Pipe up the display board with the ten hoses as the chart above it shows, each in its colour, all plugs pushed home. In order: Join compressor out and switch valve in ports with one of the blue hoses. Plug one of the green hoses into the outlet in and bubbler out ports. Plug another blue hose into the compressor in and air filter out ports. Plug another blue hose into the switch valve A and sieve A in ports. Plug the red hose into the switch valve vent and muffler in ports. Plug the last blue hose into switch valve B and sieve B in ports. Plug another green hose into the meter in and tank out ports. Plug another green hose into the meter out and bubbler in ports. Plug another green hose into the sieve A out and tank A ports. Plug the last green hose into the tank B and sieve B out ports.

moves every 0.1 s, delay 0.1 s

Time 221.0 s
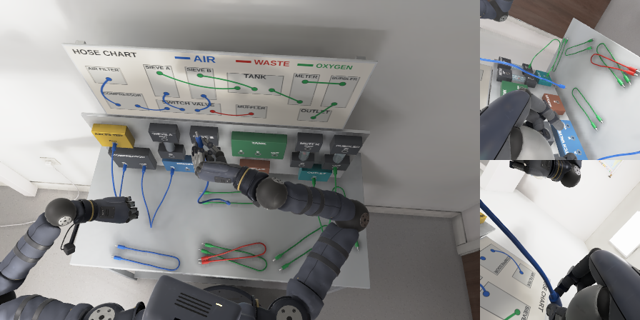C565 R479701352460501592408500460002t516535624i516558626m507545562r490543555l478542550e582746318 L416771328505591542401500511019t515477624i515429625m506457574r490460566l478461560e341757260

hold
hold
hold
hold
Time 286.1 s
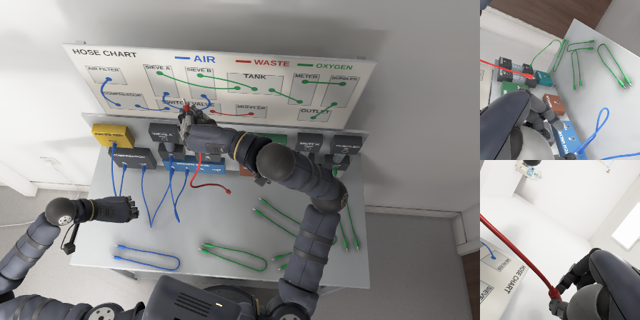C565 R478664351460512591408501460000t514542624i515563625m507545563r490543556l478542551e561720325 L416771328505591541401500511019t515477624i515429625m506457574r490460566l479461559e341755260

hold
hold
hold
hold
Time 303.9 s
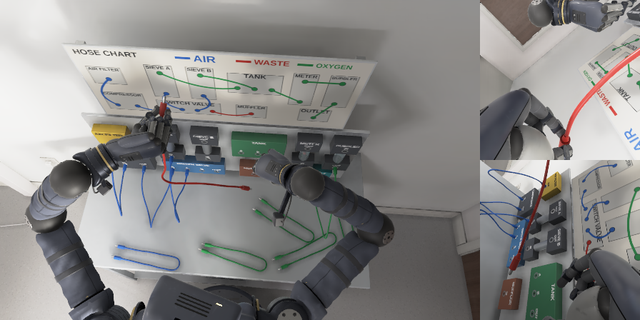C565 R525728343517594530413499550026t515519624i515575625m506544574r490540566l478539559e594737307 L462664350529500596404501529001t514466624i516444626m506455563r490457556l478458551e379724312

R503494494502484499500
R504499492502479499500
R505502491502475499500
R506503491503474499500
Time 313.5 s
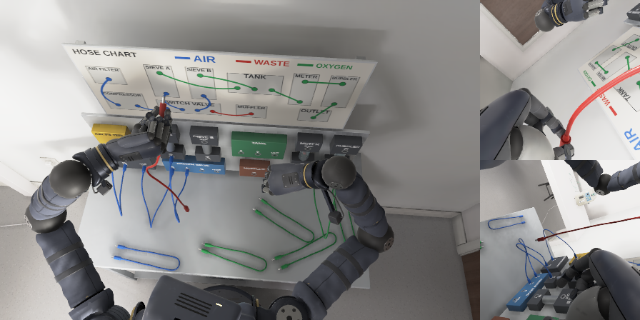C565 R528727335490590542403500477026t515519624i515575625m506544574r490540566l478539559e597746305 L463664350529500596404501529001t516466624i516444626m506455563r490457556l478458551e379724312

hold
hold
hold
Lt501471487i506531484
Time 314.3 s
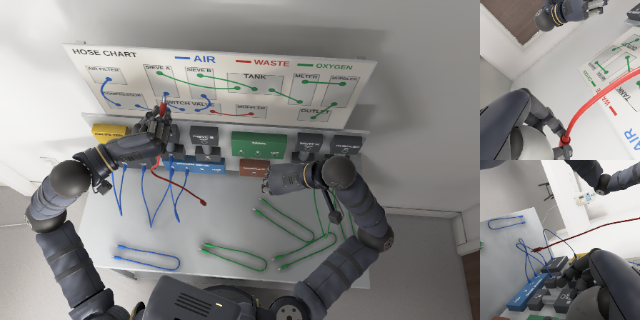C565 R528727335490590542403500477026t515519624i515575625m506544574r490540566l478539559e597746305 L463664350529500596404501529001t513465624i516444626m506455563r490457556l478458551e379724312

Lt507472487i506531483
hold
hold
hold
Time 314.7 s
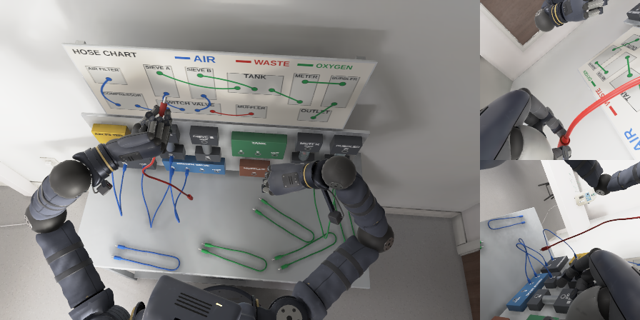C565 R528727335490590542403500477026t515519624i515575625m506544574r490540566l478539559e597746305 L463664350529500596404501529001t512466623i516444626m506455563r490457556l478458551e379724312

hold
hold
hold
hold
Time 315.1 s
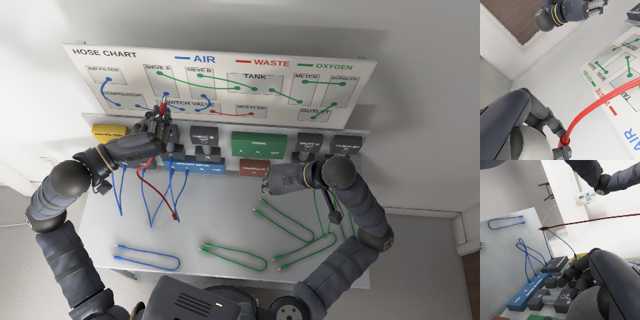C565 R528727335490590542403500477026t515519624i515575625m506544574r490540566l478539559e597746305 L463664350529500596404501529001t512466623i516444626m506455563r490457556l478458551e379724312

Lt508471487i506530484
hold
hold
hold
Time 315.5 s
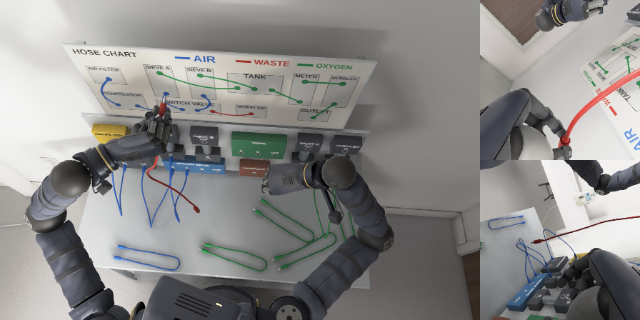C565 R528727335490590542403500477026t515519624i515575625m506544574r490540566l478539559e597746305 L463664350529500596404501529001t513466624i516444626m506455563r490457556l478458551e379724312

hold
hold
hold
hold
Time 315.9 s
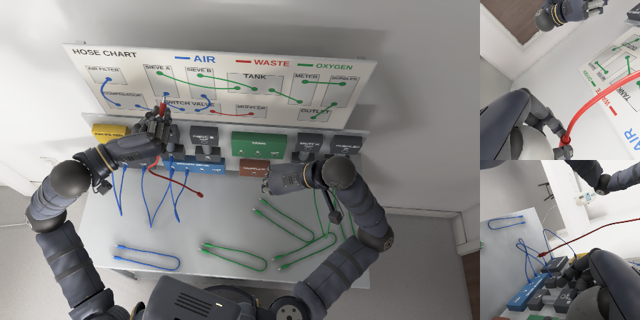C565 R528727335490590542403500477026t515519624i515575625m506544574r490540566l478539559e597746305 L463664350529500596404501529002t515466624i516444626m506455563r490457556l478458551e379724312

hold
hold
hold
hold
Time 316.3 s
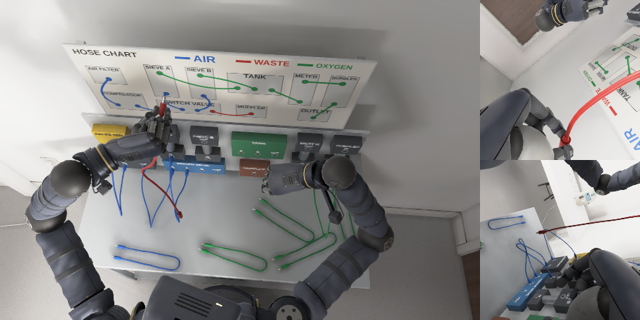C565 R528727335490590542403500477026t515519624i515575625m506544574r490540566l478539559e597746305 L463664350529500596404501529002t515466624i516444626m506455563r490457556l478458551e379724312

hold
hold
hold
hold
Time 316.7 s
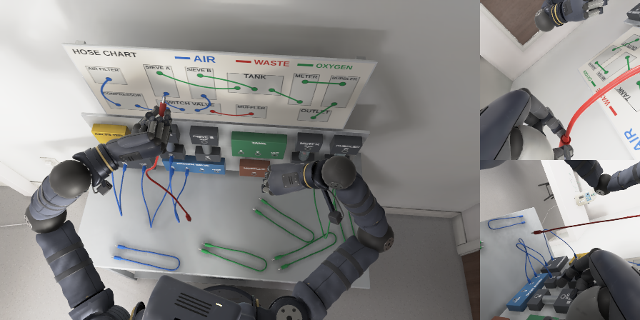C565 R528727335490590542403500477026t515519624i515575625m506544574r490540566l478539559e597746305 L463664350529500596404501529002t515466624i516444626m506455563r490457556l478458551e379724312

hold
hold
hold
hold
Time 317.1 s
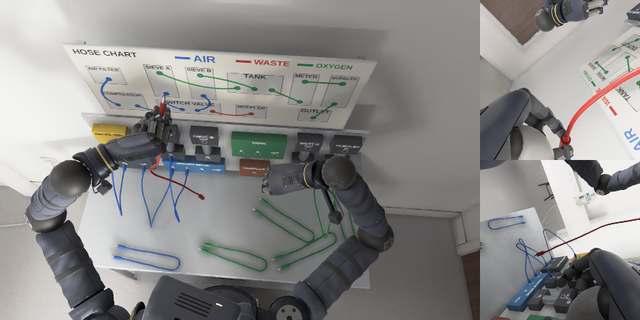C565 R528727335490590542403500477026t515519624i515575625m506544574r490540566l478539559e597746305 L463664350529500596404501529002t515466624i516444626m506455563r490457556l478458551e379724312

hold
hold
hold
Lt507471487
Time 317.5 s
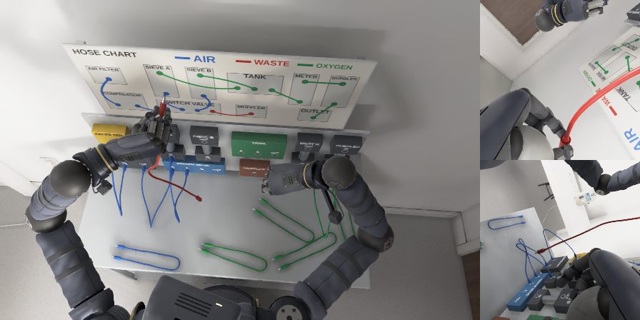C565 R528727335490590542403500477026t515519624i515575625m506544574r490540566l478539559e597746305 L463664350529500596404501529002t515466624i516444626m506455563r490457556l478458551e379724312

hold
hold
hold
Lt502471487
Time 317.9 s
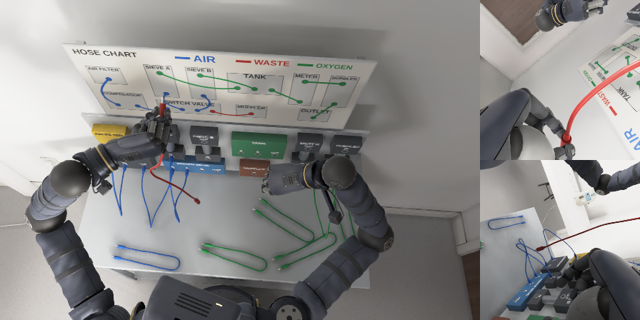C565 R528727335490590542403500477026t515519624i515575625m506544574r490540566l478539559e597746305 L463664350529500596404501529002t519466624i516444626m506455563r490457556l478458551e379724312

hold
hold
hold
hold
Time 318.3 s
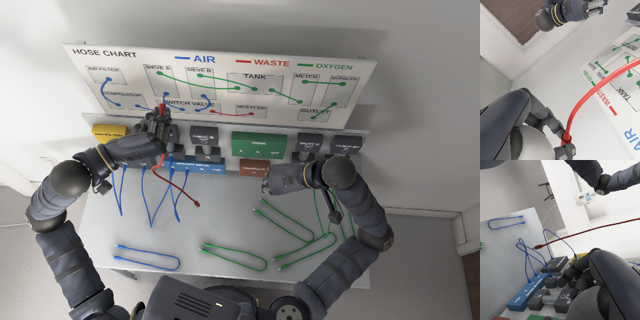C565 R528727335490590542403500477026t515519624i515575625m506544574r490540566l478539559e597746305 L463664350529500596404501529002t519466624i516444626m506455563r490457556l478458551e379724312

hold
hold
Lt500471487
hold
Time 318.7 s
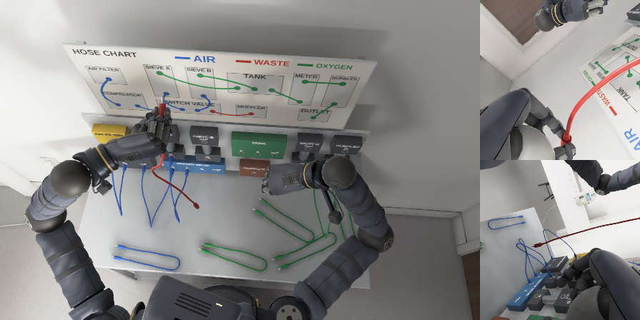C565 R528727335490590542403500477026t515519624i515575625m506544574r490540566l478539559e597746305 L463664350529500596404501529002t519466624i516444626m506455563r490457556l478458551e379724312

hold
hold
hold
hold
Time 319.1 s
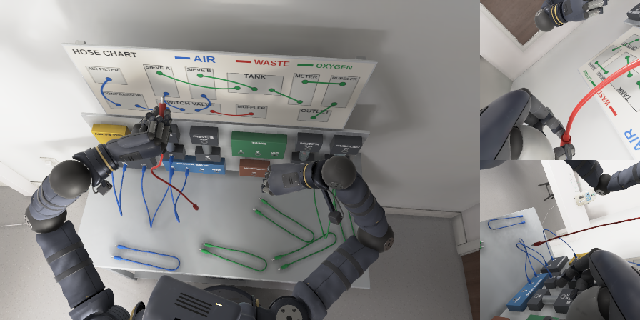C565 R528727335490590542403500477026t515519624i515575625m506544574r490540566l478539559e597746305 L463664350529500596404501529002t517466624i516444626m506455563r490457556l478458551e379724312

hold
hold
hold
hold
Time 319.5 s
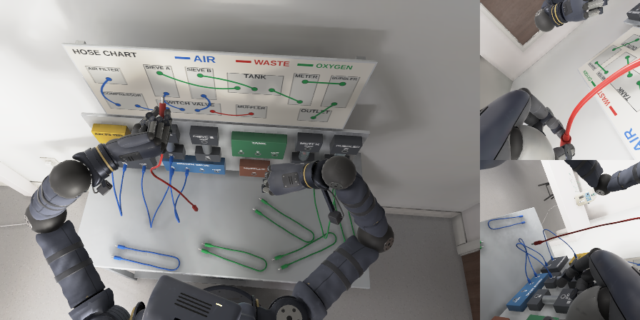C565 R528727335490590542403500477026t515519624i515575625m506544574r490540566l478539559e597746305 L463664350529500596404501529002t517466624i516444626m506455563r490457556l478458551e379724312

hold
hold
Lt500471488
hold
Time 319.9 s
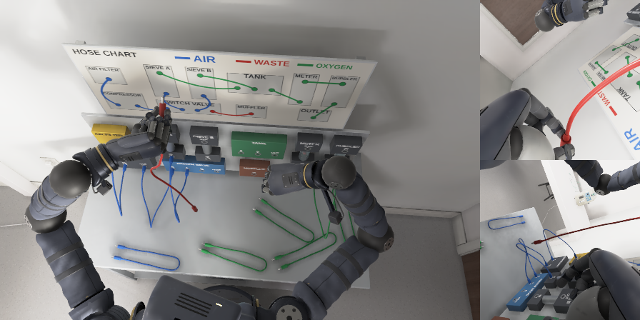C565 R528727335490590542403500477026t515519624i515575625m506544574r490540566l478539559e597746305 L463664350529500596404501529002t517466624i516444626m506455563r490457556l478458551e379724312

hold
hold
hold
hold
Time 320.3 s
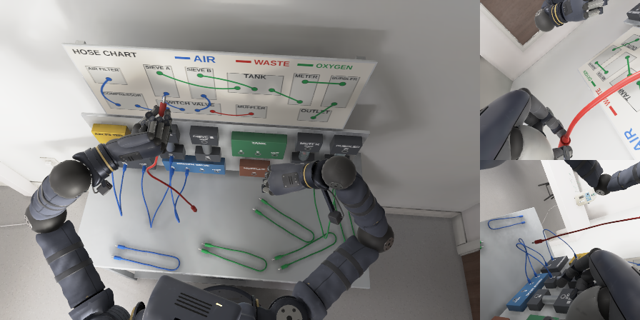C565 R528727335490590542403500477026t515519624i515575625m506544574r490540566l478539559e597746305 L463664350529500596404501529002t513466624i516444626m506455563r490457556l478458551e379724312

Lt506471488
hold
hold
hold
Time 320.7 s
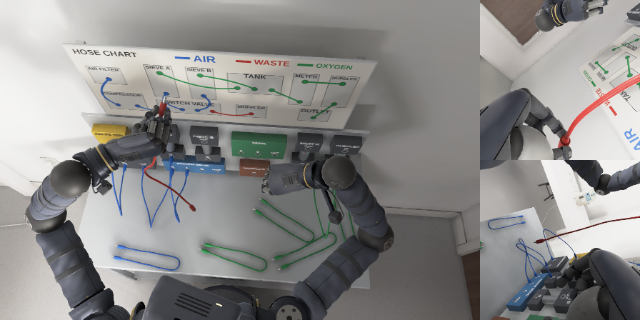C565 R528727335490590542403500477026t515519624i515575625m506544574r490540566l478539559e597746305 L463664350529500596404501529002t513466624i516444626m506455563r490457556l478458551e379724312

hold
hold
Lt507471487
hold
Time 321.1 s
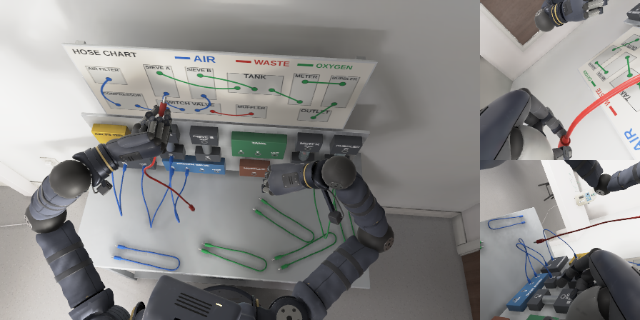C565 R528727335490590542403500477026t515519624i515575625m506544574r490540566l478539559e597746305 L463664350529500596404501529002t513466624i516444626m506455563r490457556l478458551e379724312

hold
hold
hold
hold
hold
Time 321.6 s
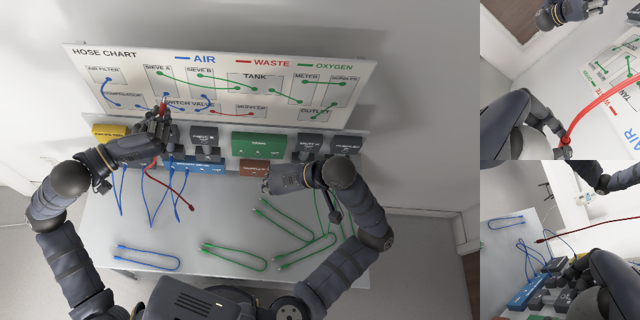C565 R528727335490590542403500477026t515519624i515575625m506544574r490540566l478539559e597746305 L463664350529500596404501529002t514466624i516444626m506455563r490457556l478458551e379724312

hold
hold
R494504501497501499500t500503500i500497500
R486509503493503497500t500508499i500494499
R475516505488505495500t500502500i500498500 Lt507471487
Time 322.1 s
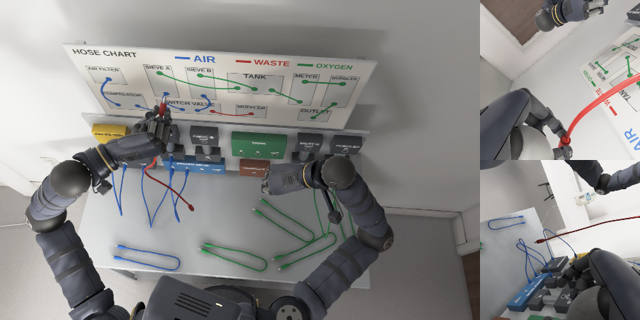C565 R528728335491591540403500478025t515519624i515575625m506544574r490540566l478539559e596746306 L463664350529500596404501529002t514466624i516444626m506455563r490457556l478458551e379724312

R466523507484508494500t501508499i501493499m500500499e480496520
R457529510480511493500t501516496i502484496m500500497r500500497l501500497e474497524
R452533511477512493500t500497500i500502500m500500501r500500501l501500500
R450535511475513493500r500500501
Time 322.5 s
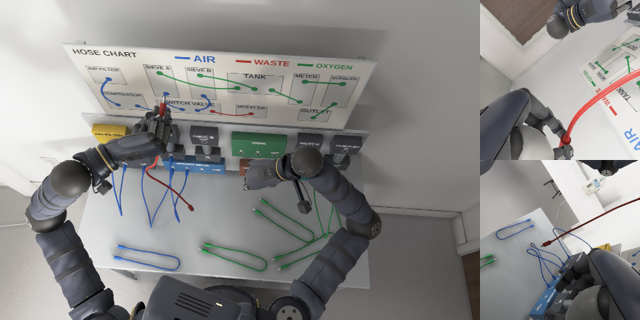C565 R514738338503598518401505488009t516530623i516564623m507544573r490540565l479539559e587745314 L463664350529500596404501529002t515466624i516444626m506455563r490457556l478458551e379724312

R450536511475514494500i498510502l500500502
R451537511475515496500i499503501
R452538511475516497500
R453538511475516499500
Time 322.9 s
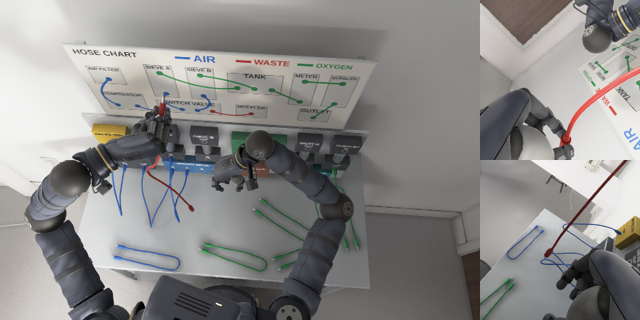C565 R491755341512596474401514508022t515522624i515572625m507544575r490540566l479539560e567750327 L462664350528500596404501528002t516466624i516444626m506455563r490457556l478458551e379724312

R455537509476516500500
R460534505479514500500
R466529500482512501500e482519503
R475522493488509502500
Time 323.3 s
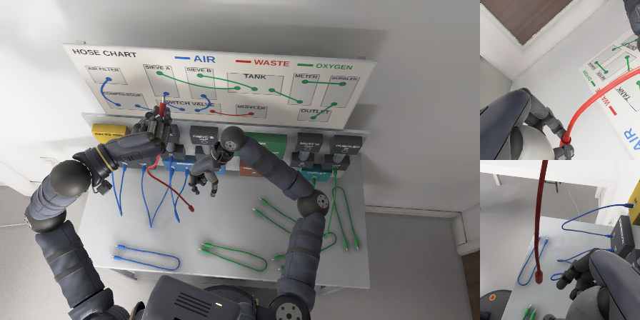C565 R474769343506583444405521521022t515521624i515573625m507544575r490540566l479539560e557758330 L462664350529500596404501529002t516466624i516444626m506455563r490457556l478458551e379724312

R484516488493505501500
R491510485
R494507485500501501500
R497504488
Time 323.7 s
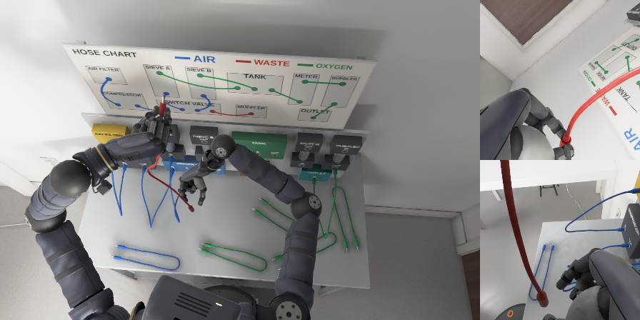C565 R465776337500575434406523527022t515521624i515573625m507544575r490540566l479539560e554764330 L463664350529500596404501529002t516466624i516444626m506455563r490457556l478458551e379724312

R498502492
hold
R500500499
hold
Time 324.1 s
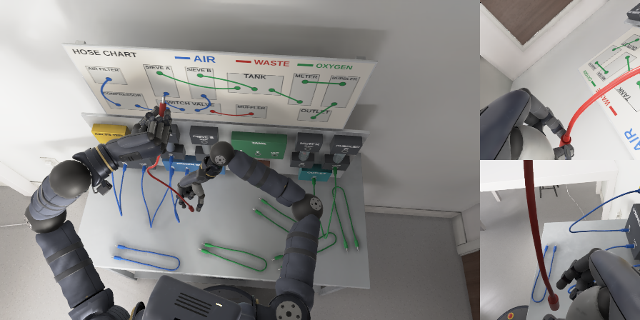C565 R464777334499575434406522527022t515521624i515573625m507544575r490540566l479539560e555765329 L462664350529500596404501529002t516466624i516444626m506455563r490457556l478458551e379724312

hold
hold
hold
R501499499501500504500t500504500i500495500
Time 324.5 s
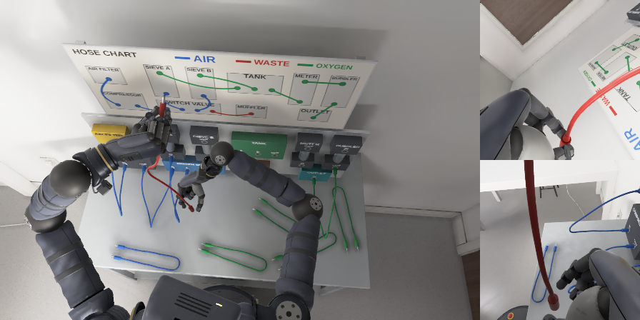C565 R464777334499575434406522527022t515521624i515573625m507544575r490540566l479539560e555765329 L462664350529500596404501529002t516466624i516444626m506455563r490457556l478458551e379724312

R501498498502501508500
R501498498502501506500t500504500i500495500
Rt500503500i500495500
R500499500500500501500t500503500i500495500
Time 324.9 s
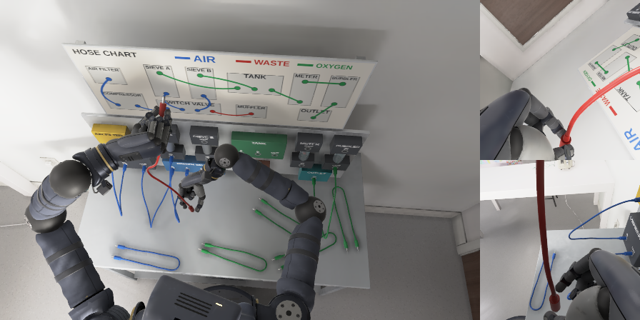C565 R464776334492576436405515528015t515525624i515567626m507544575r490540566l479539560e558767328 L463664350529500596404501529002t516466624i516444626m506455563r490457556l478458551e379724312

Rt500503500i501494500
Rt500503500i501494500
Rt500503500i501494500
Rt499504500i500494500
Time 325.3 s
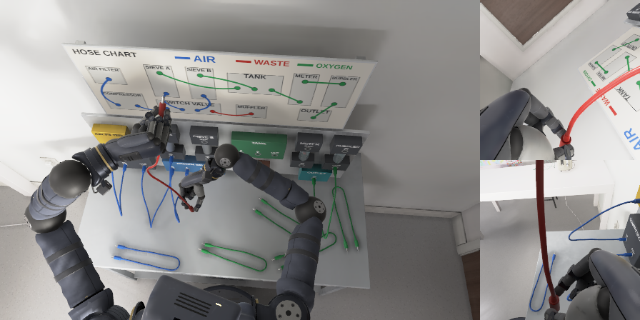C565 R464776334492576436405514528007t515529624i516559626m507544575r490540566l479539560e558768328 L462664350529500596404501529002t516466624i516444626m506455563r490457556l478458551e379724312

Ri500494500
Rt500499500i500496500
Rt502511497i502488495m500500498r500500499l500500499
Rt503523492i504478489m500500497r500500497l500500497
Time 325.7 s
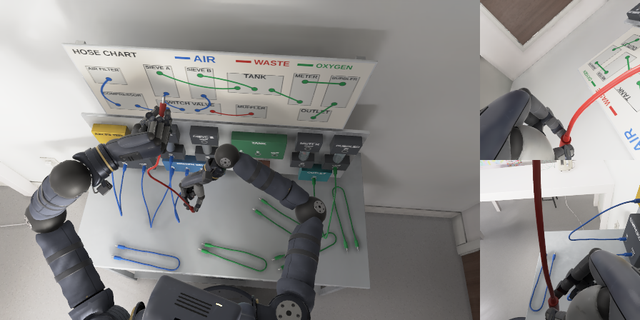C565 R464776334492576436405514528004t515530624i516555626m507544574r490540566l479539560e558768328 L462664350529500596404501529002t516466624i516444626m506455563r490457556l478458551e379724312

Rt504532487i506473485m500500497
Rm500500497r500500497l501500497
Ri505473485m500500497r500500497
Rm500500497r500500497l501501498
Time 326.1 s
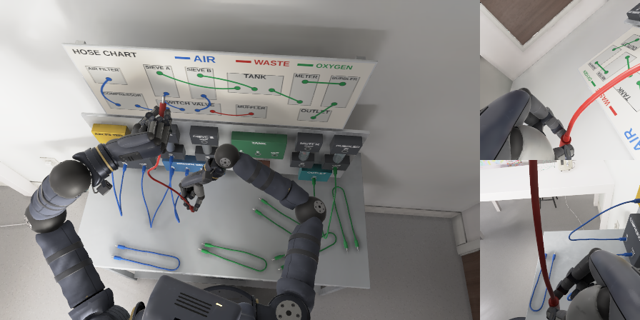C565 R464776334492576436405514528002t514532624i516554625m507544570r490540562l479540556e558768328 L463664350529500596404501529002t516466624i516444626m506455563r490457556l478458551e379724312

Rm500500497r500500497l500500498
hold
Rt506531487m500500497r500501497l500500498
L501503500
Rm500500497l500501498 L501510501499500501500
R501502501502499501500 L502521503497499501500
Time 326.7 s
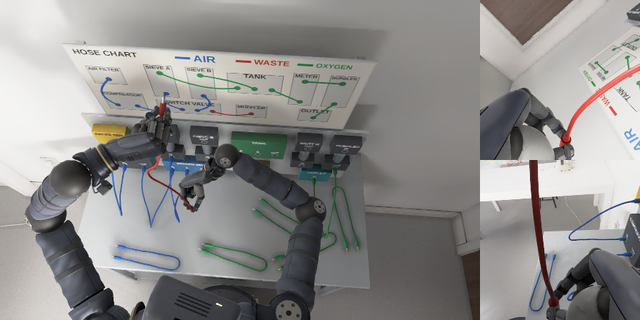C565 R464776334492576436405514528002t514532624i516554625m507544566r491541558l479540553e558768328 L463664350529500596404501529002t516466624i516444626m506455563r490457556l478458551e379724312

R501505505505499502500m500501498r499501499l500501499 L503534504496499501500
R502509510510498505500 L504545506495499501500
R504514516517497508500 L504555508493499502500
R506520522524498511500i506473486r500502499l500501499 L505561508492499503500e486531496
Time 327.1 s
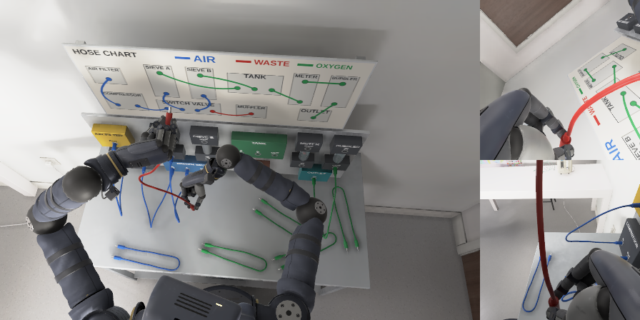C565 R465779337489582444404506527003t514532624i516554625m507545563r490541556l478541551e560770326 L464681352527507596404501527002t516466624i516444626m506455563r490457556l478458551e375736312

R508524525529499513500 L506563508492499503500
R510527525531499514500 L506562508492498502500
R511527524532500513500e528523476 L507562507492498502500
R511527522532502512500 L506563507493499502500
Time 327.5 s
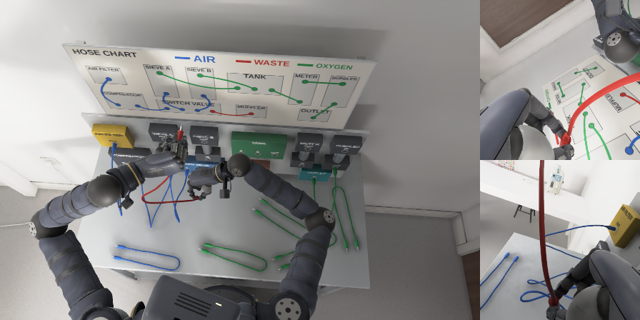C565 R467789348475594477405480522003t514532624i516554625m507545563r490543556l478542551e567777321 L466705356525517595403500525002t516466624i516444626m506455563r490457556l478458551e372746310

R512528520532504511500 L505563508492499502500
R514529519531505509500 L505562508492499502500
R519530519530507506500 L506562508492499502500t503471488
R525532519530508501500 L506563508492498502500
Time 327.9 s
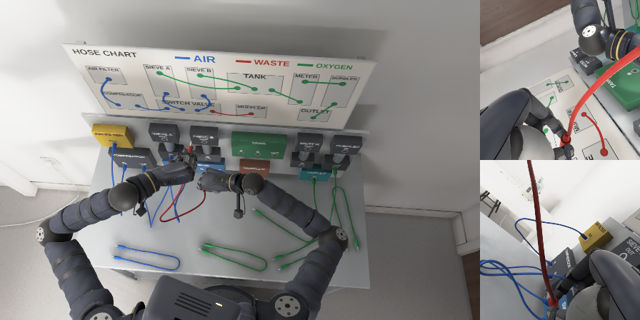C565 R473802360460587528411456510003t514532624i516554625m507545563r490543556l478542551e581790304 L468736359522530593403500523002t516466624i516444626m506455563r490457556l478458551e370763307

R532534519530508496500 L506563508492498502500
R537535516529508492500 L506562508493499502500
R541534511528509488500 L505562509493499502500
R543532504528510484500 L505563508492499502500
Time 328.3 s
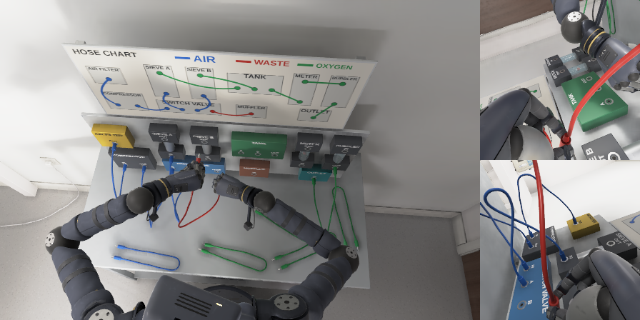C565 R485815369469571563409458502003t514532624i516554625m507545563r490543556l478542551e587794294 L471761363520540590402500521002t515466624i516444626m506455563r490457556l478458551e370773304

R544528497527511480500 L505563508492498502500
R543524492524511479500 L505562508492498502500
R540521490520511480500 L505562508492499502500
R533516491516509483500 L505563508492499501500
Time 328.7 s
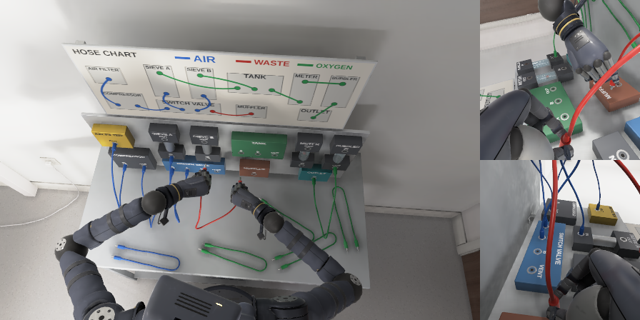C565 R505826369495545589402482504003t514532624i516554625m507545563r490543556l478542551e589805273 L473788366516551585402500519002t515466624i516444626m506455563r490457556l478458551e373784300

R523511493511506488500 L505563509493498501500
R513506497507503493500t507530487 L505559508493499502500
R505503499 L505552507494499502500
R501501500500501499500 L504542506495499501500
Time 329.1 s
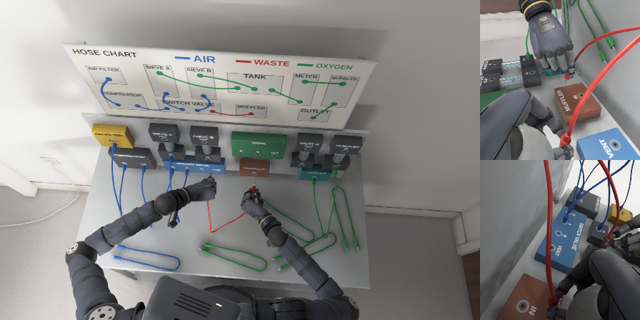C565 R516830367510528596401499511003t515532624i516555625m507545563r490543556l478542551e586811258 L475816370514560579401500517002t515466624i516444626m506455563r490457556l478458551e378793297

L502529504496499500500
L501516501
L500506500
hold
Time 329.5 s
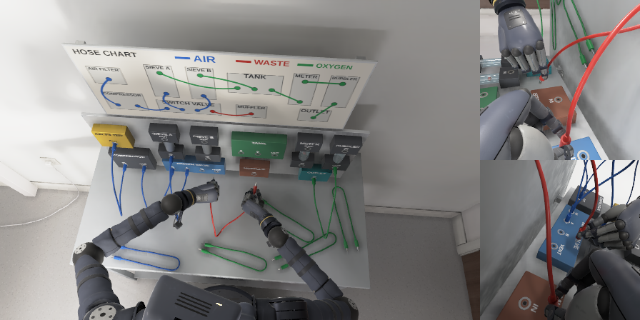C565 R516831367511528595401500511002t518533624i516555625m507545563r490543556l478542551e586811258 L476830371512565575401500516002t515466624i516444626m506455563r490457556l478458551e381797297

Rt501529487i506472485
L500500500
L501502501t505471487
L502506504499499500500
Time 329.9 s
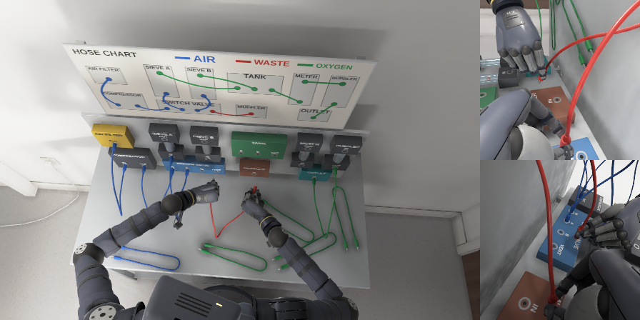C565 R516831367511528595401500511002t519533624i516555625m507545563r490543556l478542551e586811258 L476830372512565575401500516002t515466624i516444626m506455563r490457556l478458551e381797297

L503511507499497500500
L505517511499496500500
Rt500529488i506471485 L505518513499496500500
L504515513499496501500
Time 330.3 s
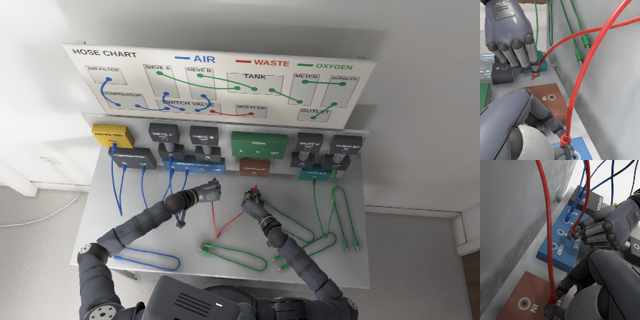C565 R516831367511528595401500511002t519533624i516555625m507545563r490543556l478542551e586811258 L477836375509566575401500512002t516466624i516444626m506455563r490457556l478458551e386800298

L502510512
L502505509500499500500
L501502507
Rt499528487i506470484 L500500505
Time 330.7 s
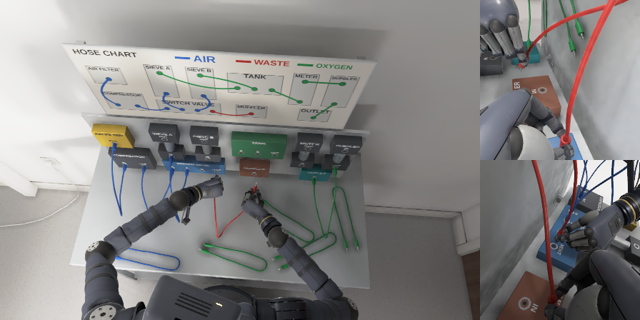C565 R516831367511528595401500511002t518533624i516555626m507545563r490543556l478542551e586811258 L478839380506566575400500508002t516466624i516444626m506455563r490457556l478458551e389800299

L500499504
hold
L500500500
hold
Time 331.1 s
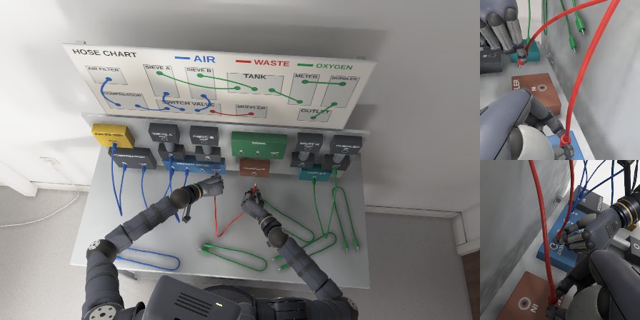C565 R516831367511528595401500511002t515533623i516555626m507545563r490543556l478542551e586811258 L478839381506566575400500508002t516466624i516444626m506455563r490457556l478458551e390799300

hold
hold
Rt507527489
hold
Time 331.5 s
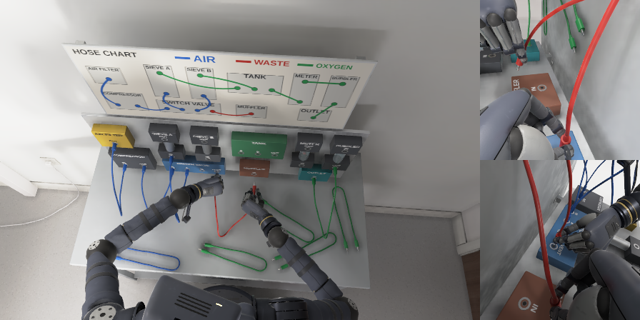C565 R516831367511528595401500511001t510534623i517555626m507545563r490543556l478542551e586811258 L478840381506566575400500508002t516466624i516444626m506455563r490457556l478458551e390799300

Rt510527489
hold
hold
hold
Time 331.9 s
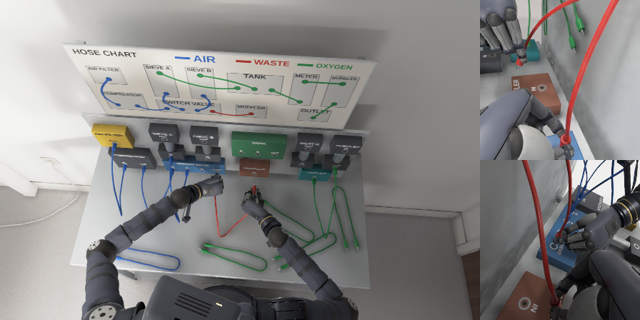C565 R516831367511528595401500511001t511534623i517555626m507545563r490543556l478542551e586811258 L478840381506566575400500508002t516466624i516444626m506455563r490457556l478458551e390800300

hold
Rt510528488 L500499501
L501499501
L501499502
L500500503
